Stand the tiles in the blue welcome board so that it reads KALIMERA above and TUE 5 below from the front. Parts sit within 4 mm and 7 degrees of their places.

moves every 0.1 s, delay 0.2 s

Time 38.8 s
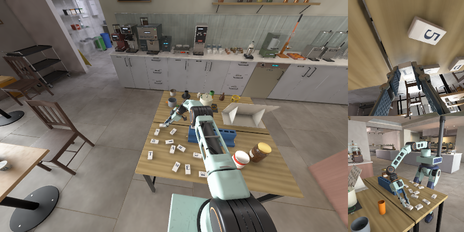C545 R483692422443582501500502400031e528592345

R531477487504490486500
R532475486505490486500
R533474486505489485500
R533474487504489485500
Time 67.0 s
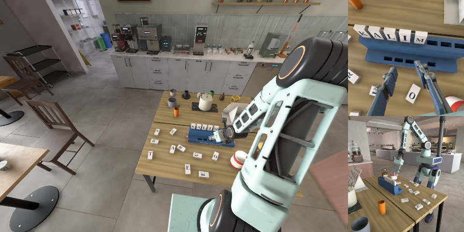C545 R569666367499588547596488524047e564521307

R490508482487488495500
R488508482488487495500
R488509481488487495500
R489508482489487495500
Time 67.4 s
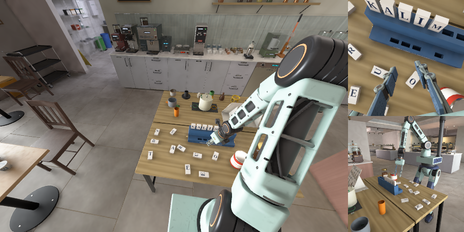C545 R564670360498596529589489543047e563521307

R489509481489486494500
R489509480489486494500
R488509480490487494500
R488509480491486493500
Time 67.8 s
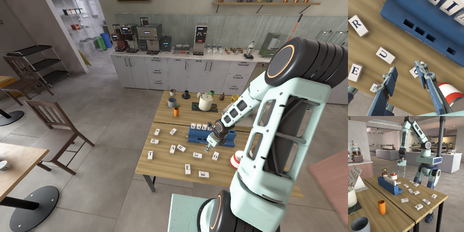C545 R559673351502599512577491563047e560522310

R488509480491486492500
R487509479492486492500
R488509479492486492500
R488509479493486491500
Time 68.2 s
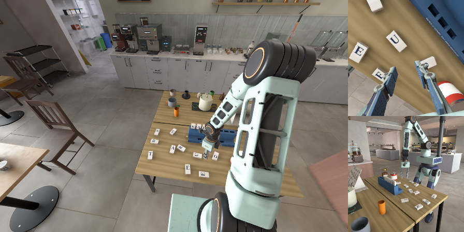C545 R554677343512599499562494579047e550524316

R488510480494486490500
R488509479494486490500
R488509479494487490500
R488509479494487489500
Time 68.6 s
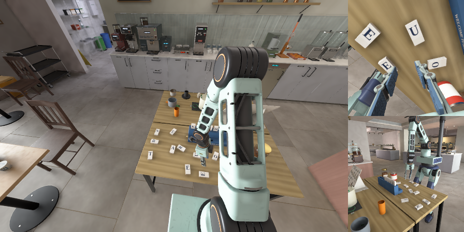C545 R548682333526596492542496591047e532528322

R488509480495487488500
R489507483496489490500e461518501
R493505487497492492500e474514501
R496504491498495495500
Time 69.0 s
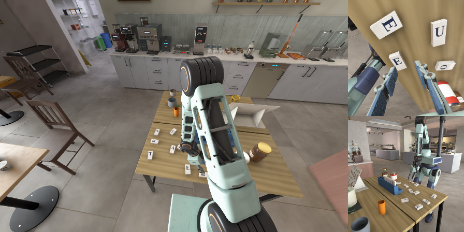C545 R543686325543590491523499597047e512535324

R497503495499497497500
R498501497
hold
R500500500
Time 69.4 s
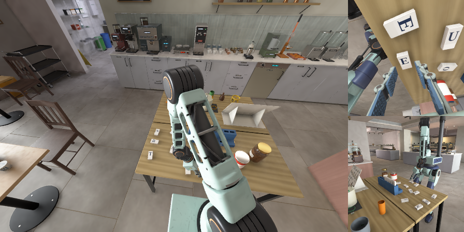C545 R540688320552585492514500599047e503540324

hold
R500502500
R499511500
R499520500500500499494
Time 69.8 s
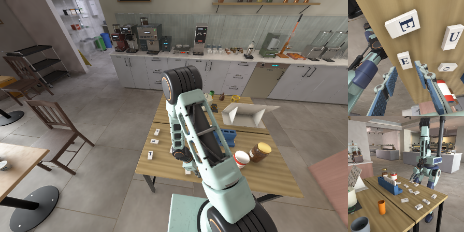C545 R540688320552585492514500599047e502540324

R499522500
R500517500500500500492
R500510500
R500504500
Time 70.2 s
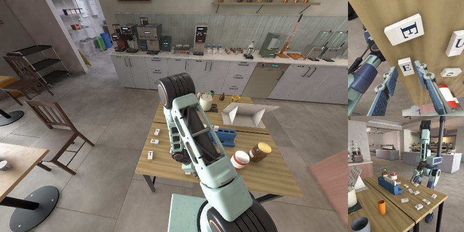C545 R540695320553585492514501599041e498547327

hold
hold
hold
R500500500500500500485
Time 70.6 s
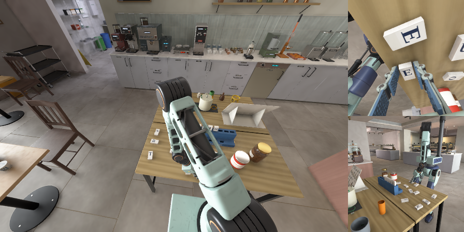C545 R540697320552585492514501599039e497550328

hold
hold
hold
hold
hold
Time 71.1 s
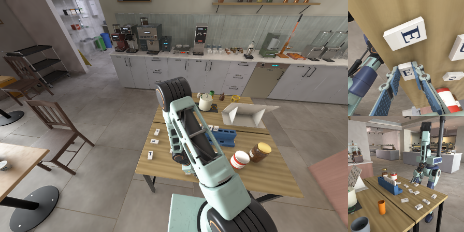C545 R540697320552585492514501599032e497550328

R500500500500500500490
hold
hold
hold
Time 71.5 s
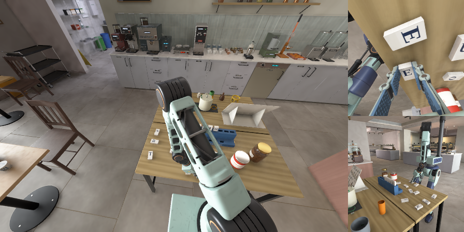C545 R540697320552585492514501599031e497550328

hold
R500490500
R500481501
R505481506503504502500
R510485513506508505500
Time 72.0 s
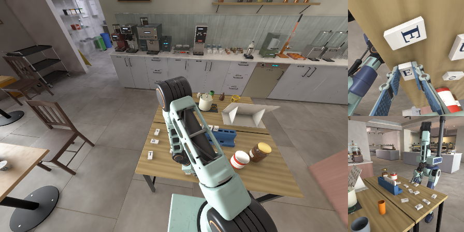C545 R540696320552585492514501599031e498549327

R513486519508511507500
R515485521509513508500
R516486521510513508500
R516487522510512508500
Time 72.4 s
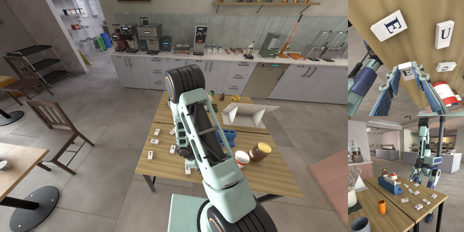C545 R543688325546589494524494597031e506538325

R516487523510512508500
R516487523510513508500
R516488522510513508500
R516488522510513508500
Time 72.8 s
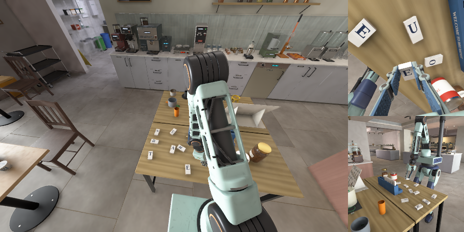C545 R551682335533594500544484589031e517530321

R515487523510513508500
R516487523510513508500
R516488523511512509500
R516488523511512509500
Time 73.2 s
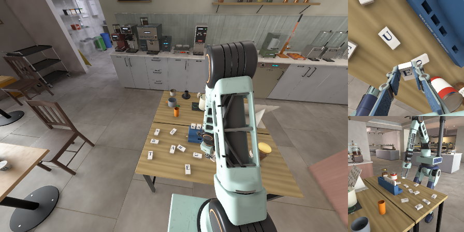C545 R558677344522597509563479575031e529524318

R516487523510513508500
R516487522510513509500
R516487522510513509500
R516487523510513509500
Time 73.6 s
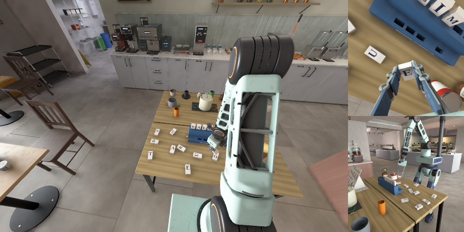C545 R565672354513597521579477557031e541521314

R516487523510513508500
R517487523510513509500
R517487523510512509500
R517487523511512509500
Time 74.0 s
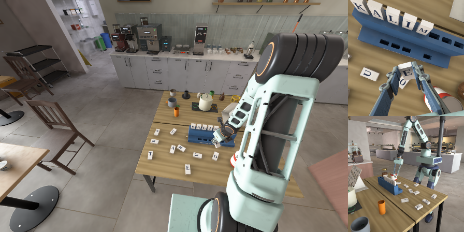C545 R572666364505594534591481537031e554519309

R516487523511513508500
R516487522510513508500
R517488522510513508500
R517490522510513509500
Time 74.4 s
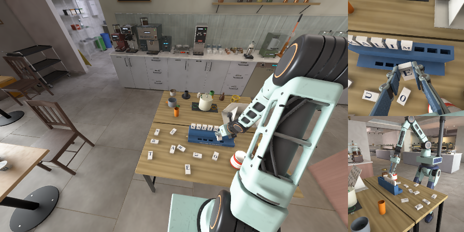C545 R579661374501588548598490517031e562520306

R516495522510513509500
R516500522510512508500
R515505519508511506500
R511507514507509505500
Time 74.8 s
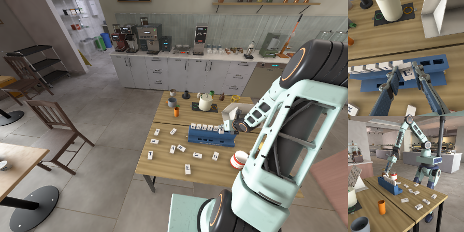C545 R587657384501580561600502496031e567523307

R507505509505506503500
R504504505503503502500
R501502502501501501500
hold
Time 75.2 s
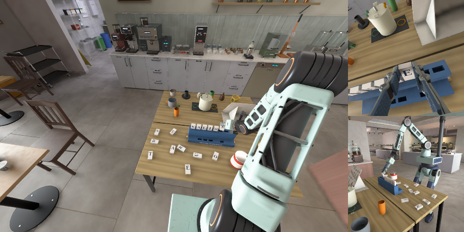C545 R592659390503573568598511484031e570528311

hold
R499504500499500500500
R499508499
R500508500
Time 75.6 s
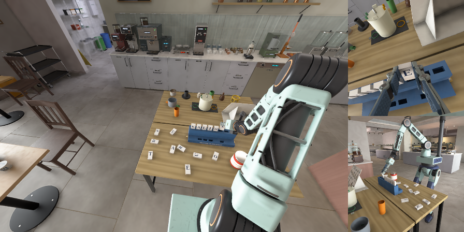C545 R592660391503572569598512483031e570529312

R501505500
R501503501
R500502500502500499500
R499502498506500498500
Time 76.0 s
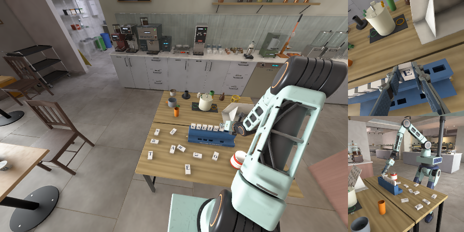C545 R592663391503573569598512483031e571531314

R498503495510499497500
R497506493511499496500
R497508493511500495500e499521517
R497509494510500495500
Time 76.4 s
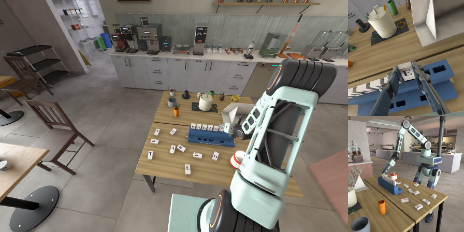C545 R592664390505567574598510484031e571534317

R497509495508500496500
R499506497504500498500
R500502499501500500500
hold
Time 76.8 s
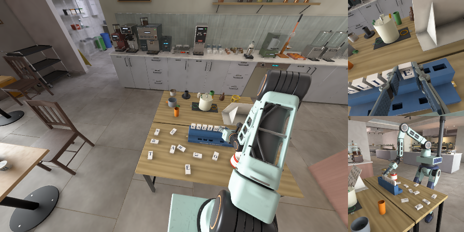C545 R591667387509554584599506486031e572543323

hold
R500500500500500500510
R500500500500500500505
hold
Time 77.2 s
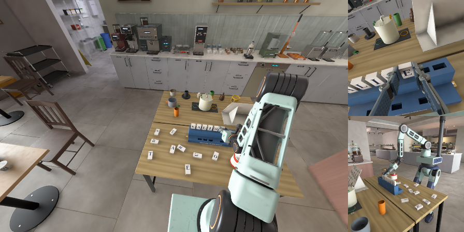C545 R591668387509553584599506486031e572544323

hold
R499499499
R499495497
R500489494
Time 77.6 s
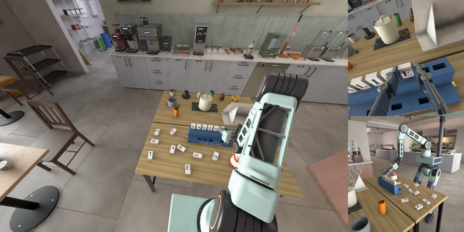C545 R591668387509553584599506486036e572544323

R500477491
R498471489499499499503
R488484491494496497500
R477502495488493494500
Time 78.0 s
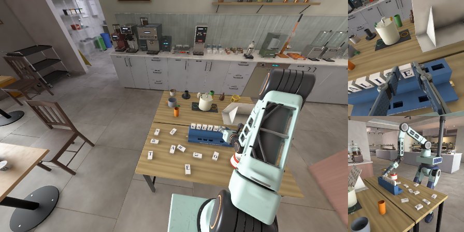C545 R590663384509553584599506486036e571539320

R472510497485492492500
R472510496484492492500
R472511495484492493500
R472511496485491493500
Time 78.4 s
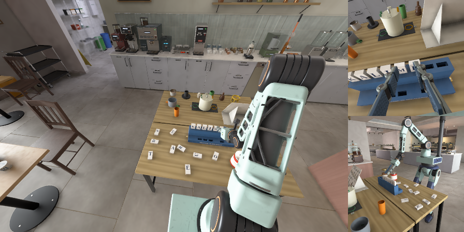C545 R582660382507565576600496494039e562529317

R472510497485491492500
R473510496485492492500
R472510495485492493500
R473510496485492493500
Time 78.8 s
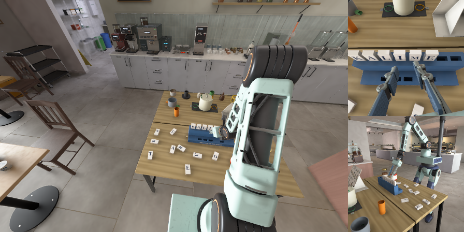C545 R570665380506580560599486509039e549525317

R473511496484491492500
R473511496484491492500
R472510496485492493500
R472510495485492493500
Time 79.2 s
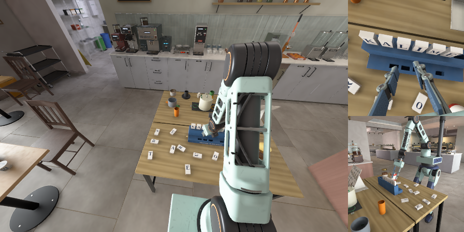C545 R558670378509591540594479526039e538525319

R473510495485492492500
R473510496485491492500
R472510496484491493500
R473510496484492493500
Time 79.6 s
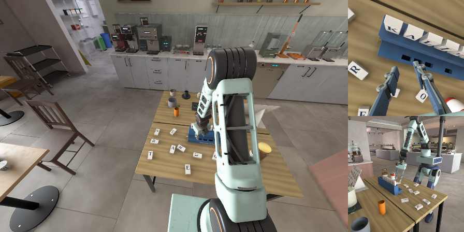C545 R546674377516597520587476542039e529529322

R473510496485492493500
R472510495485491492500
R473510495485492492500
R473510496485492493500
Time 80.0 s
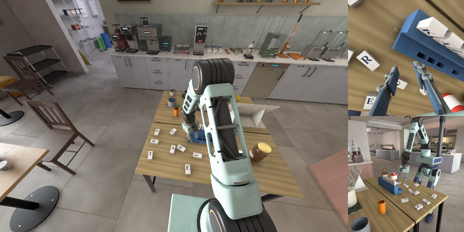C545 R533678375525597499578480559039e522537328

R474510496485492493500
R474509496485491493500
R472510496485491492500
R474509496486492492500
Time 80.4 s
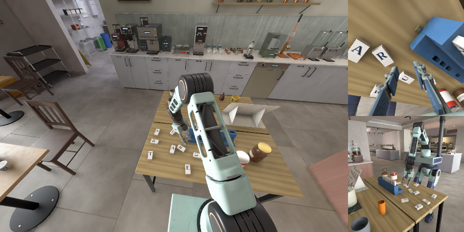C545 R522683373537591481568487572039e513551334

R478508496488493494500
R483506497491495496500
R489504498494496497500
R494503499496498498500
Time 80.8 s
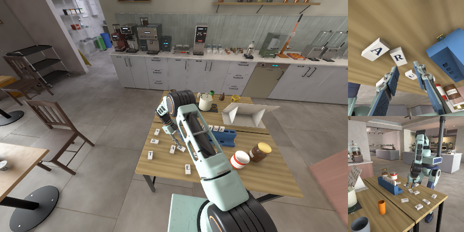C545 R510686372550581468558497582039e503568337

R498501500
hold
hold
hold
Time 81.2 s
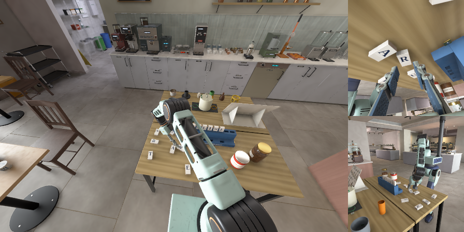C545 R507688371553577464555501584039e500576338

R500506501
R499512500
R499514500
R500514500
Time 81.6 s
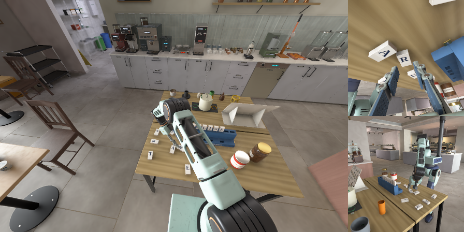C545 R507688372553577465555500584039e500576338

R500514500
R500512500
R500508500
R500505500
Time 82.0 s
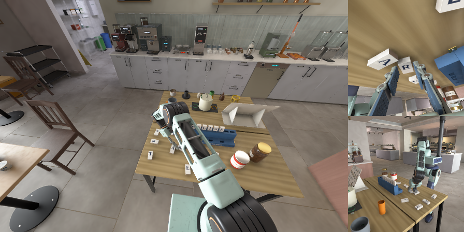C545 R507695371553577464555501584039e499582338

hold
R500501500
R500501500500500500485
hold
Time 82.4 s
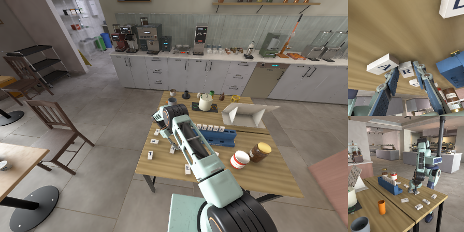C545 R507697371553577465555500584039e499584338

hold
hold
R500500500500500500500
hold
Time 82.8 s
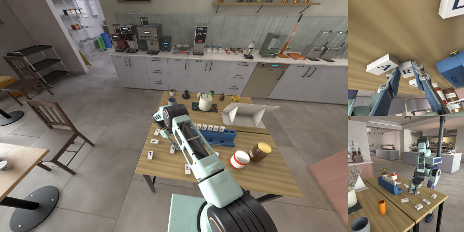C545 R507697372553577465555500584032e499584338

R500500500500500500490
hold
hold
hold
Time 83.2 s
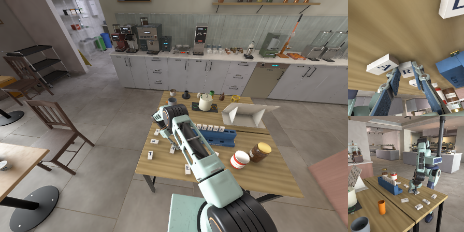C545 R507697372553577465555500584031e499584338

hold
R500491500
R502481500
R515478499504504499500
R529482498508508498500
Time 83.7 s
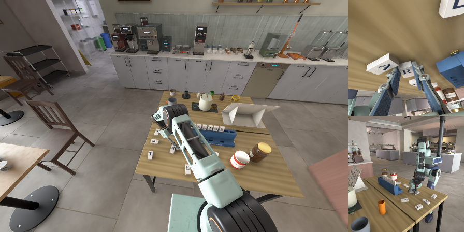C545 R507696371554577465555500584031e499583338

R541481499511511498500
R547479500513512498500e525456497
R550479501514512499500
R549480502514512499500
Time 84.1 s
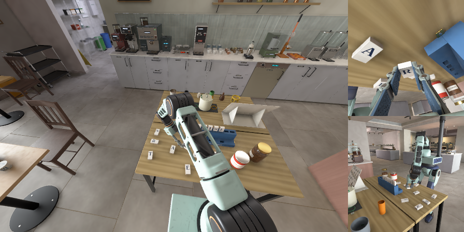C545 R518687371552579468563490577031e504567338

R546481504515511500500
R544482505516510501500
R544482506516509502500
R542483507515509503500
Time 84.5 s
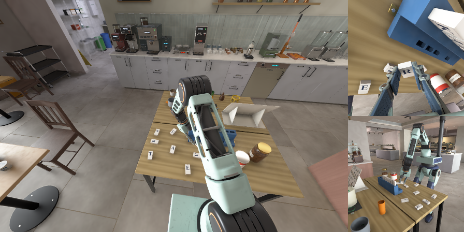C545 R539679372547585478575474561031e515549334

R538484508515509504500
R537483509516509505500
R534483509516508507500
R531484509515507508500
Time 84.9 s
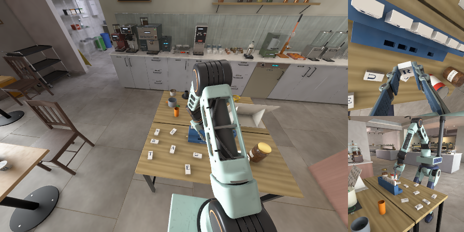C545 R558671374541591493584465542031e524536328

R530484510515507508500
R528483510515508508500
R527483510514508509500
R526483510514507510500
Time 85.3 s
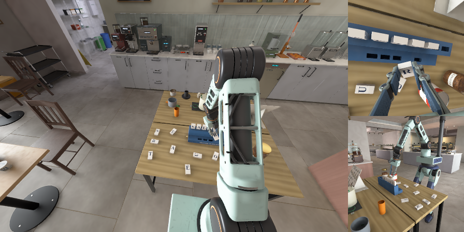C545 R572664378531595512592468523031e536527321

R526482510514507511500
R525482510514507511500
R525485511514508511500
R524490510513508511500
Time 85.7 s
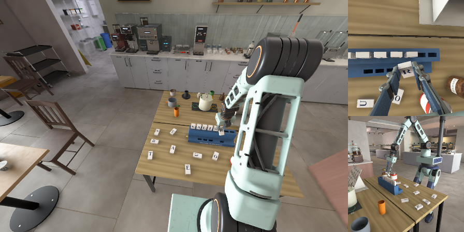C545 R584657382519594529597478506031e553521312

R524499510513507511500
R525507509513507512500
R522514507512507511500
R517516506509506508500
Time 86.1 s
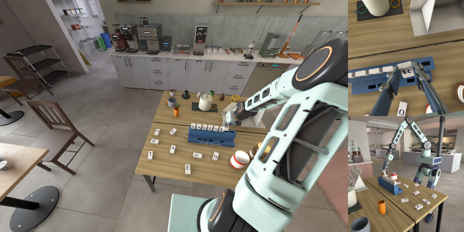C545 R595653387509588546599494492031e574522301

R510513505506504505500
R506508502503502503500
hold
R500501500
